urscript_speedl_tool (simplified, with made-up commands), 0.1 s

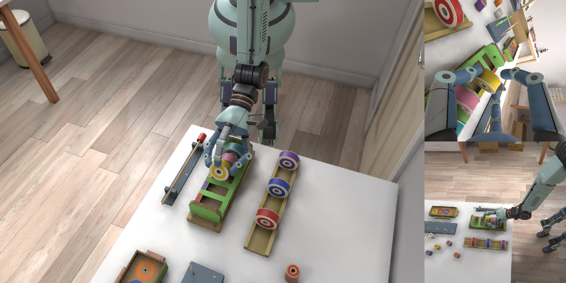R -21 663 490, -36 44 -82, -88 -44 15, 43, tips 0 -35 146, 17 10 142, -29 19 146. Camera 757, -5 76 65, 100 6 0

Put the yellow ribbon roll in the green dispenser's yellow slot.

speedl(in_tool([-0.009, -0.035, -0.001, -0.05, -0.11, -0.01]), a=5)
rq_move(205)
set_thumb([0.000, 0.000, 0.000])
set_index([0.000, 0.000, 0.000])
set_middle([0.000, 0.000, 0.000])
